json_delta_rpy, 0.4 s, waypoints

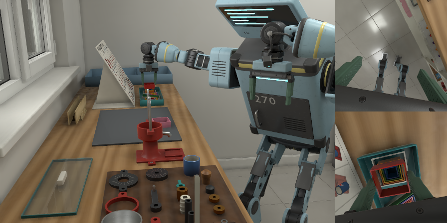R -38 -850 919, 1 -1 -100, -70 71 -1, 61. L 421 99 1051, 0 0 -100, 0 -100 0, 110. Base. Camera 1476 542 1328, -74 -61 -28, -63 77 -2

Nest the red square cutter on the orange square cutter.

{"right": {"position": {"x": 0.0, "y": 0.0, "z": -14.0}, "grip": 0.51}, "base": {"forward": -0.2, "left": 0.0, "turn_left": 0.0}}
